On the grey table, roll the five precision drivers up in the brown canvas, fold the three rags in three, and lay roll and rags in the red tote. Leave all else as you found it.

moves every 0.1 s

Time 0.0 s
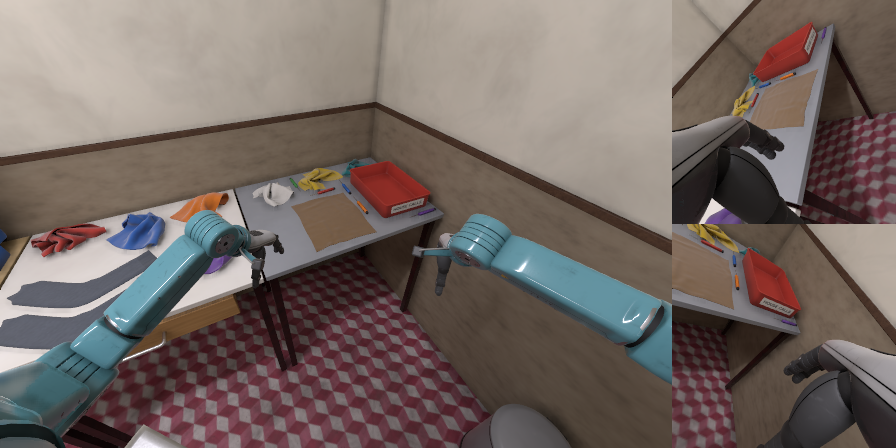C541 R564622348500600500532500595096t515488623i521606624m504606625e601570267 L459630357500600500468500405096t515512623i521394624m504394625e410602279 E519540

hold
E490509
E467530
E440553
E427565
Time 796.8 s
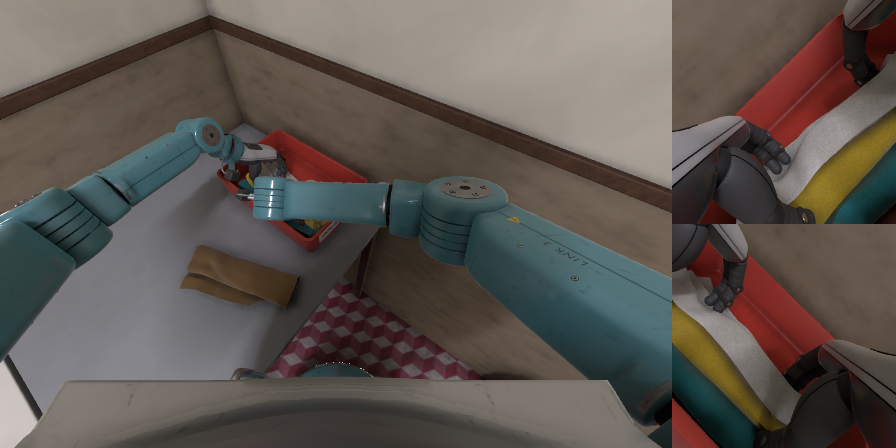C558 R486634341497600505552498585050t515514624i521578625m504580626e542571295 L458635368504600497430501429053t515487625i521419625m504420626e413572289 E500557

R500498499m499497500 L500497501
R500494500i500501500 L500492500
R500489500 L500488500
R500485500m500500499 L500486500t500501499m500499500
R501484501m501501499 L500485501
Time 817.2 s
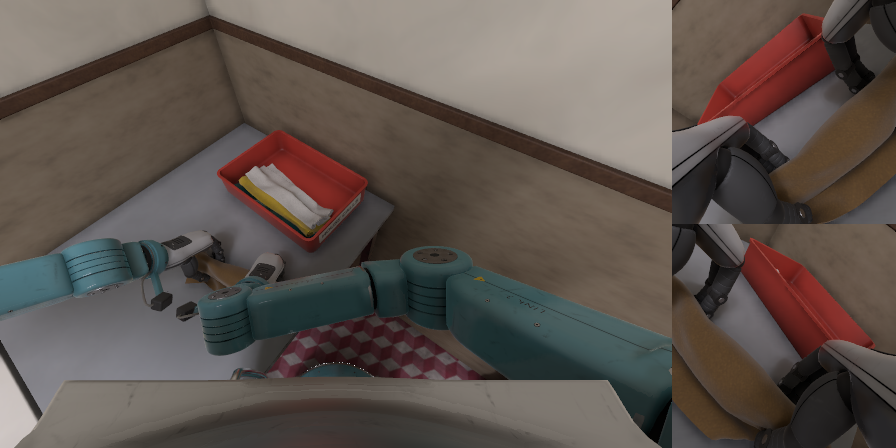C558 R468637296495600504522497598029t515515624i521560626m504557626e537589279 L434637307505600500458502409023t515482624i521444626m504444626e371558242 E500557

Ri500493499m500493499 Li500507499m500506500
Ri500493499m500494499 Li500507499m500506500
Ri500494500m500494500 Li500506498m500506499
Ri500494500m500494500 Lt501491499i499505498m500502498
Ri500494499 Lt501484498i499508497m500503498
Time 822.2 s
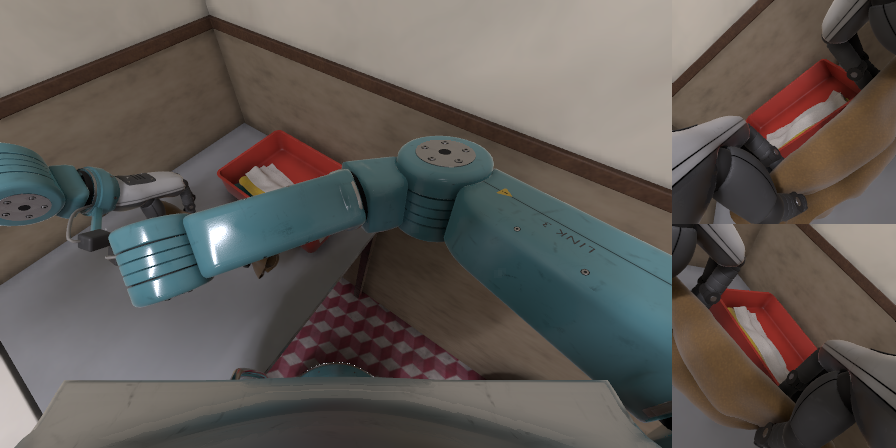C558 R467603301496600504530498595014t516518625i524548625m504547626e531557295 L434603315506600500450503413003t515472624i522453624m504455625e369546242 E500557

R502487511500503500500e501489504 L503488515500503500500
R502488511500503500500e501489503 L503488515500503500500
R502489512500502500500e501485504 L503488515500503500500
R501490511500502500500e501483504 L504489515500503500500
R501492509500502500500e501487503 L503493512
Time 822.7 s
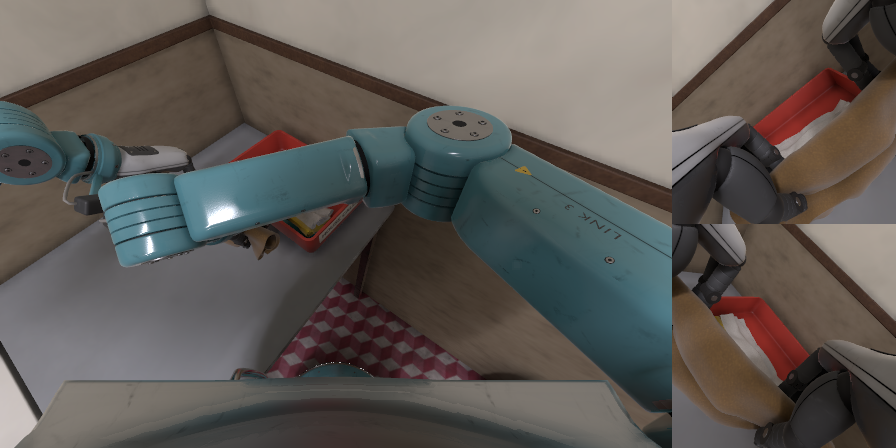C558 R468597307496600504536497593014t516518625i524548625m504547626e531550297 L436596324505600499445502416003t515472624i522453624m504455625e371550250 E500557

R501495506 L501496508500501500500
R501498502500501500500
L500499501
hold
hold
R501500502 L501500502500501500500
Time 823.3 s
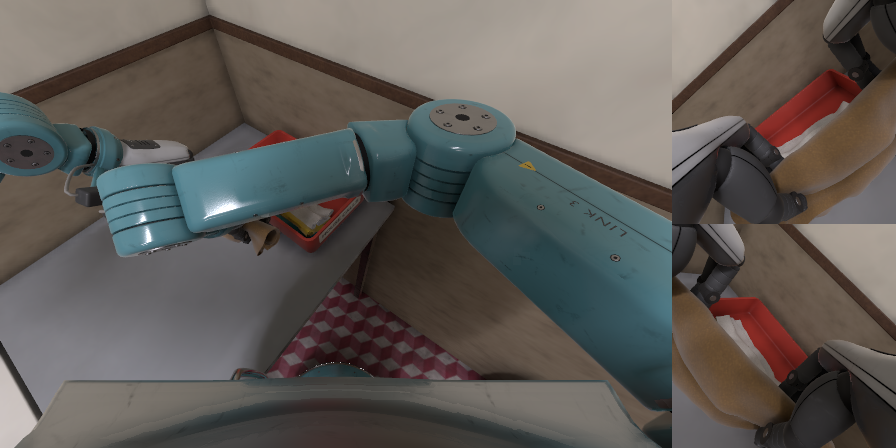C558 R468596308496600504537498593014t516518625i524548625m504547626e531548298 L436596325506600499445503417003t515472624i522454624m504455625e372550251 E500557

R501500504500500500500 L502500505
R503500507500501500500 L504500509500502500500e504501510
R504500510500502500500 L505500513500502500500
R505500512500503500500 L506500515500502500500
R505500512500503500500 L507501515500503500500
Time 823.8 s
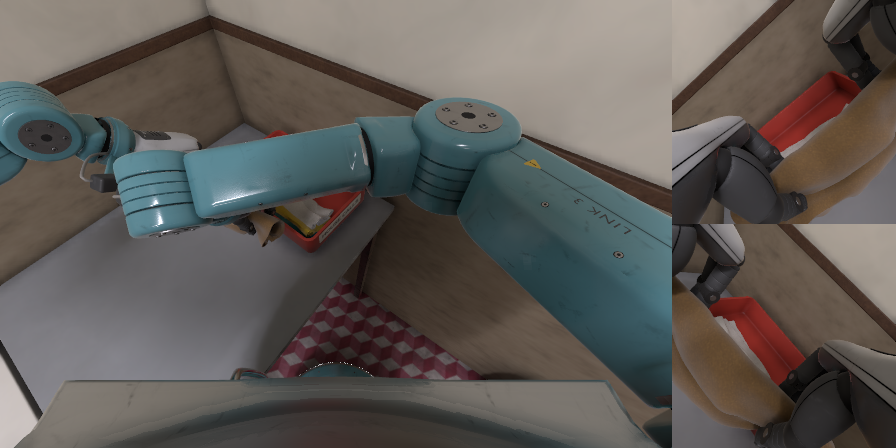C558 R469596313496600504540498591014t516518625i524548625m504547626e533548298 L438596330506600499442502419003t515472624i522454624m504455625e374552257 E500557

R505501512500502500500 L507501515500503500500
R506501512500502500500 L507501515500503500500
R506501512500502500500 L507501515
R505501512500502500500 L507501515501502500500
R505501512501502500500 L507502515501503500500
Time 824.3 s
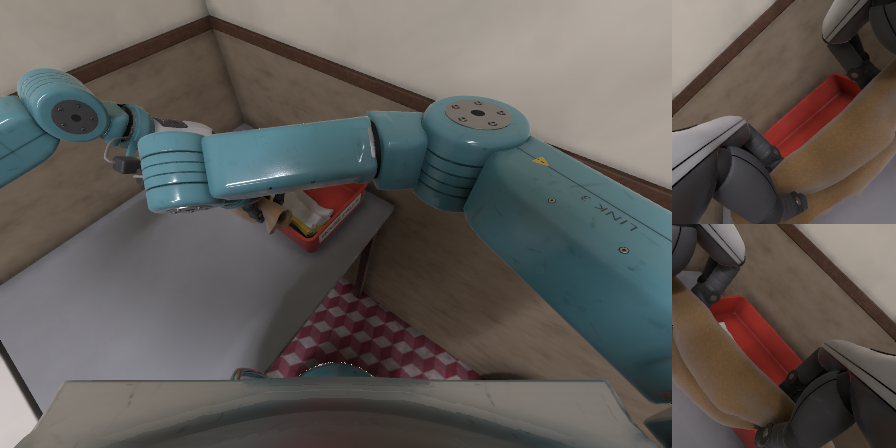C558 R472597320497600504545498589014t516518625i524548625m504547626e535548299 L442597339506600499438503422003t515472624i522454624m504455625e379556265 E500557

R506502512501502500500 L507502515
R506502513500502500500 L507502515500502500500
R506502513500502500500 L507502515500502500500
R506502512 L507502514
R506502512501501500500 L507502514501501500500
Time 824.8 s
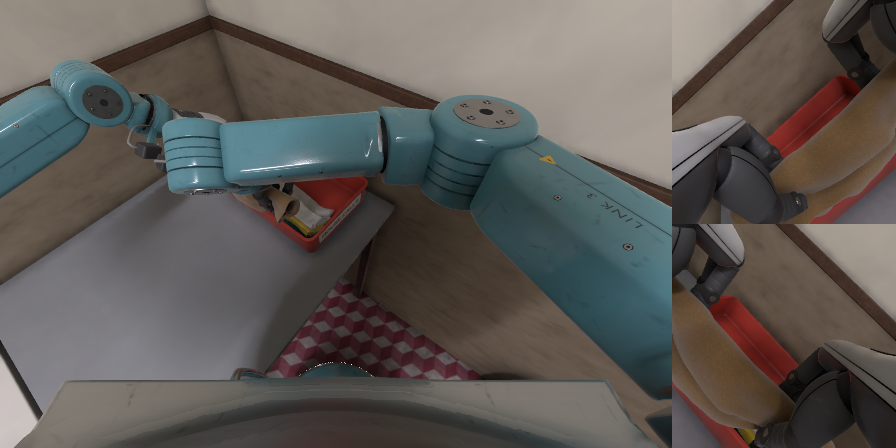C558 R476598327497600505548497588014t516518625i524548625m504547626e538549300 L446598347506600499435503424003t516472624i522454624m504455625e384559272 E500557

R506502512 L508502514501502500500
R507502512500501500500 L508502514
R507503512500501500500e504496503 L508502514501501499500
R507503513501501499500e503497502 L508503515501501499500
R507503513501501499500e503499501 L508503515501502500500
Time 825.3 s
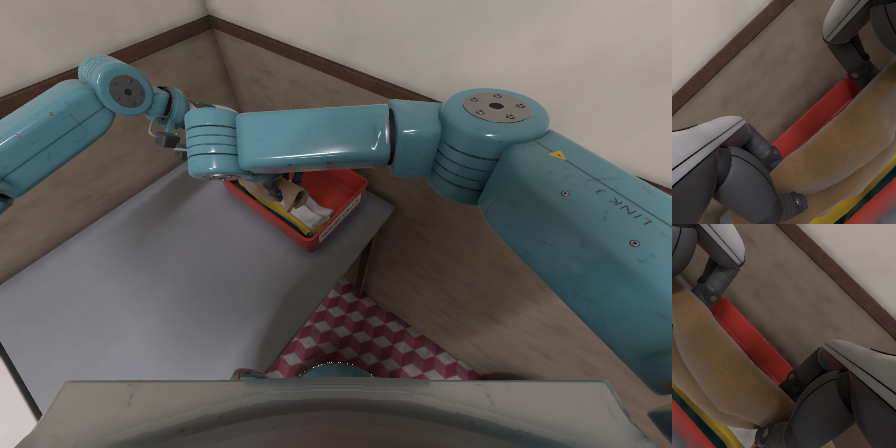C558 R479599333498600506550496587014t516518625i524548625m504547626e540548301 L450599354507600500433504426003t516472624i522454624m504455625e390560278 E500557

R507503513501501500500 L508503515501502500500
R508503513501501500500 L508503515
R507504514501501500500 L508504515501501499500
R507505514501501499500 L508505515
R507504512 L507505513501501500500
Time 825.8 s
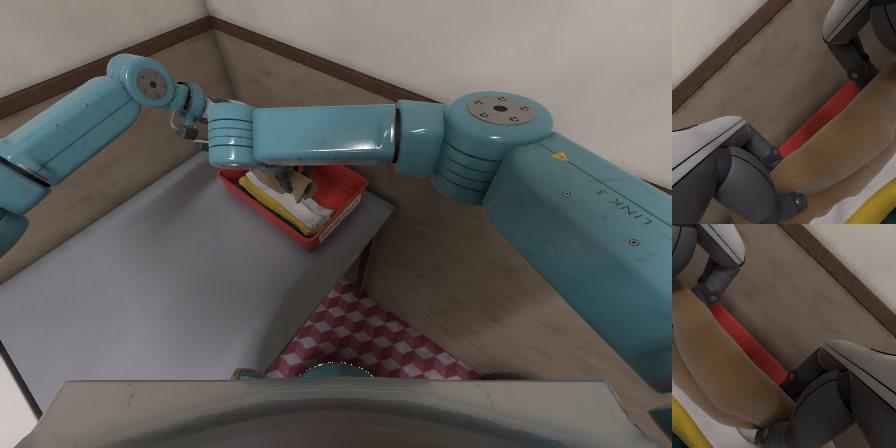C558 R483602341499600507552494585014t516518625i524548625m504547626e542549301 L455602363508600501431506428003t516472624i522454624m504455625e397562284 E500557

R504502507 L505502508
R502501502500500500500 L502500503
hold
hold
hold
R503502505500500500500 L503502506
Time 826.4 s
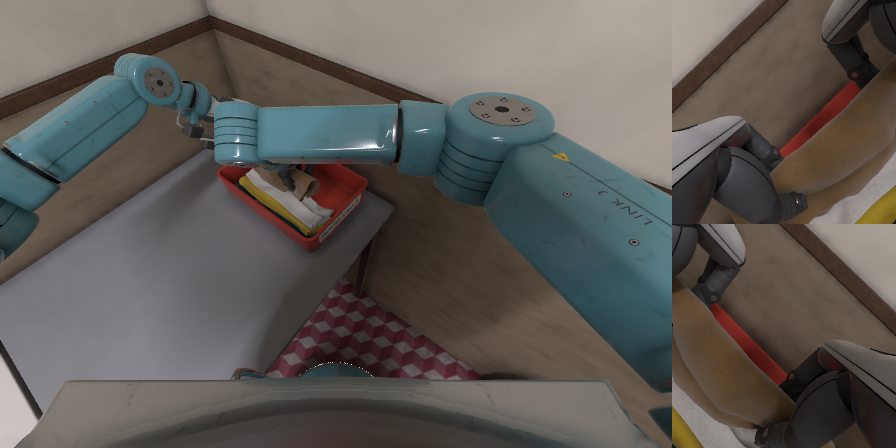C558 R484602342499600507552494585014t516518625i524548625m504547626e542549302 L456602364507600501431506428003t516472624i522454624m504455625e399562285 E500557

R506504510501501500500 L506505511501501499500
R507506512 L508506513
R507506511 L507506511
R507506509501500499500 L507506510
R507507509 L507507509501500500500
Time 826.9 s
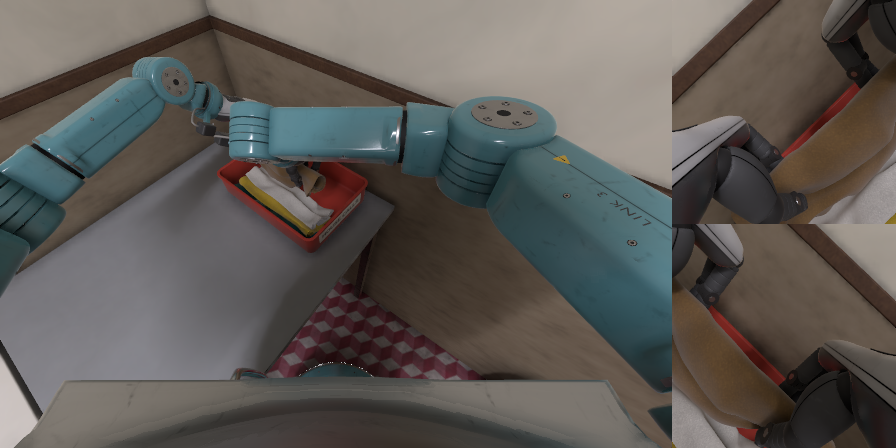C558 R487605348500600509554493584014t516518625i524548625m504547626e544550302 L459605370508600502430507429003t516472624i522454624m504455625e405563289 E500557

R506509508 L506508508
R505510507 L505510507501500499500
R505512506501500500500e502512499 L505512507
R505514506e502514498 L505514507
R505516505 L505516506
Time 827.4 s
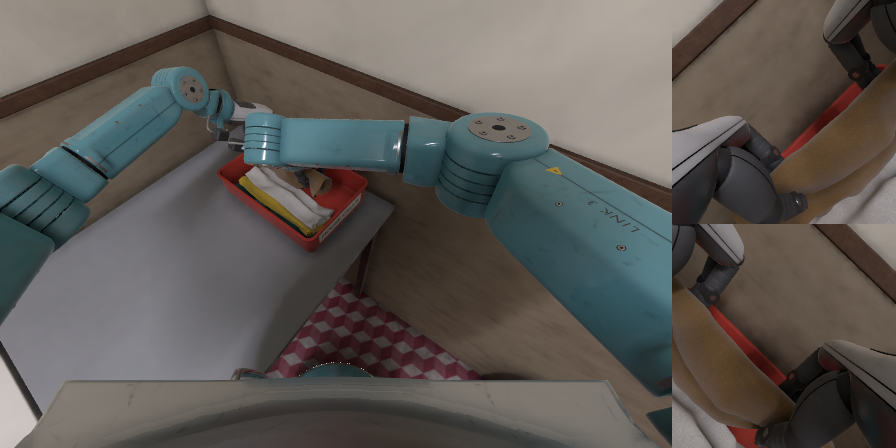C558 R490611351501600510554492584014t516518625i524548625m504547626e545555301 L462611374509600503430509429003t516472624i522454624m504455625e410566291 E500557

R505515506501499499500 L505515506501500500500
R505515506e501515496 L505515505
R505514506 L505514506
R506514506 L506514507
R506513507 L506513508
